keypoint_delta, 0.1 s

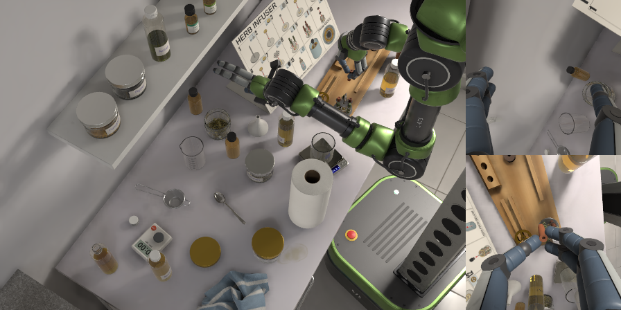R 300 1424 1095, 8 100 -1, 71 -7 -70, 4, tips 0 -11 145, 12 11 147, -12 8 146. L -53 1283 969, -73 36 59, 50 86 10, 126, tips 0 75 145, 12 -74 147, -12 -74 147. Base. Camera 1588, -4 87 49, 100 5 0

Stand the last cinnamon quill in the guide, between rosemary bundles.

R492491464502499497501499510t500502499i500496499m500500500 L500500500 B500500500
